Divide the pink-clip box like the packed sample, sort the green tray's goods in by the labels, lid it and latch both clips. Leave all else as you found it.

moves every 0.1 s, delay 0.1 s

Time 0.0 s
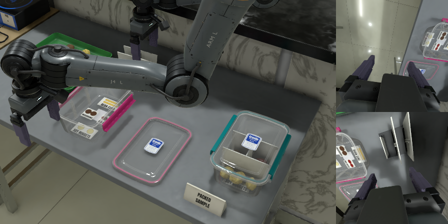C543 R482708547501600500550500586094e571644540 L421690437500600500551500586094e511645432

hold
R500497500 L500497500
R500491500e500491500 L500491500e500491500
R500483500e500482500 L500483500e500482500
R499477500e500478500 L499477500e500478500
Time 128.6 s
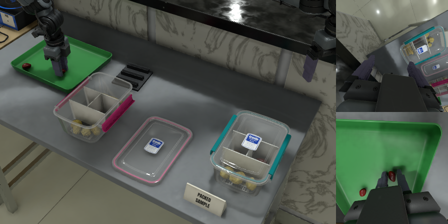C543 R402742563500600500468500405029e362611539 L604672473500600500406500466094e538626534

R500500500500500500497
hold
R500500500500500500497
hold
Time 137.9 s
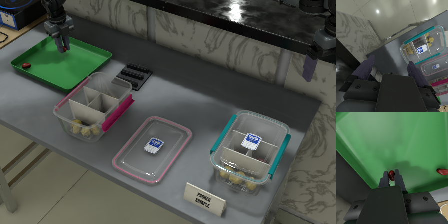C543 R400734591500600500427500431018e368606555 L604672473500600500406500466094e538626534

R519466468499480500500
R526477457500474500500
R528486451500471500500
R530491449499469500500
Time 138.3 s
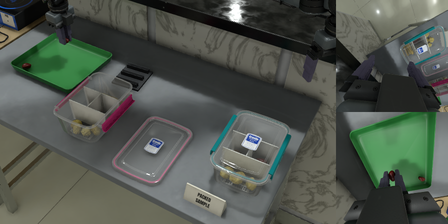C543 R407719579500600501448501415018e356603547 L604672473500600500406500466094e538626534

R531492450499469500500e500518466
R530492450499469500500
R530492449500469500500
R529494450500469500500
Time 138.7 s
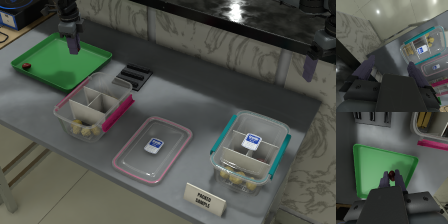C543 R420715556500600500492500400018e355610532 L604672473500600500406500466094e538626534

R530495450500469499500
R530496450500469500500
R529496450499470500500
R530497450500470500500
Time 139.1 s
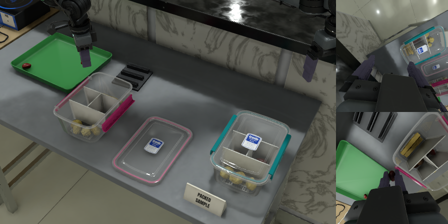C543 R433713535500600500539500408018e358616517 L604672473500600500406500466094e538626534

R529498450500469500500
R529500450500469499500
R528503454500472499500
R519517468500480500500
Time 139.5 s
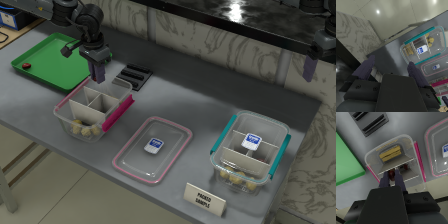C543 R446712512500600500577500436018e364620509 L604672473500600500406500466094e538626534

R510531484500489500500
R504537495
R502538498500499500500
R500536500
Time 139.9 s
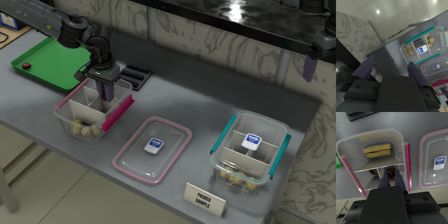C543 R452723503500600500588500452018e373624507 L604672473500600500406500466094e538626534

R500531501500500500504
R499523501
R500516500500500499507
R500508500
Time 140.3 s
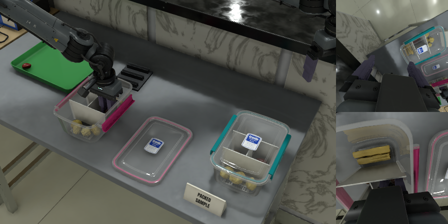C543 R452737503500600500588500453022e381626506 L604672473500600500406500466094e538626534

R500502500
hold
hold
R500491500e495499504
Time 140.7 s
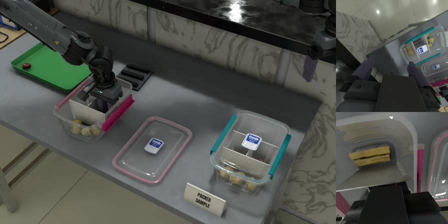C543 R452739503500600500588500453025e382627506 L604672473500600500406500466094e538626534

R500481500
R500468500
R499458500
R494454505500502501500
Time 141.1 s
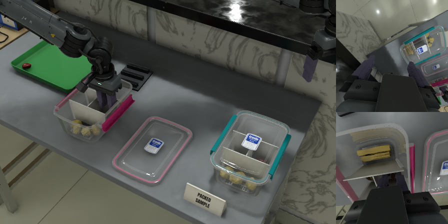C543 R452728503501600500588500453025e377625507 L604672473500600500406500466094e538626534

R486458511500503501505
R472475522500506500500
R459492533500508500508
R452500539500509500500e467480499
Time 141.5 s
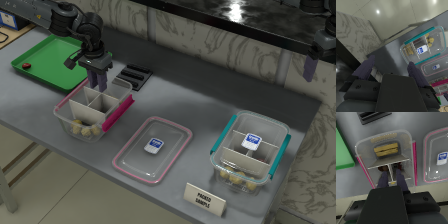C543 R443714510500600500585500447027e364620508 L604672473500600500406500466094e538626534

R452502539500510500503
R453502539500510500500
R453502538500509500500
R452503538500509500500
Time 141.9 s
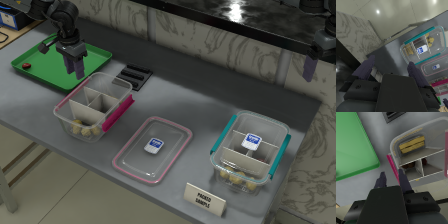C543 R422715527500600500576500435036e351611508 L604672473500600500406500466094e538626534

R452504538500510501503
R453505538500510500500
R453505538500509500500
R453506538500509500500
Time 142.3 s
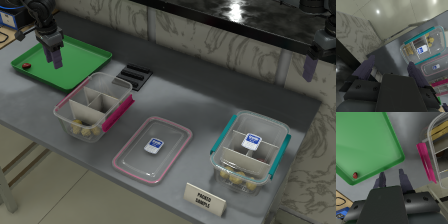C543 R401717543500600500566500425039e343604513 L604672473500600500406500466094e538626534

R454507538500510500500
R453507538500509500500
R454508537500509500500
R457513534500509501500
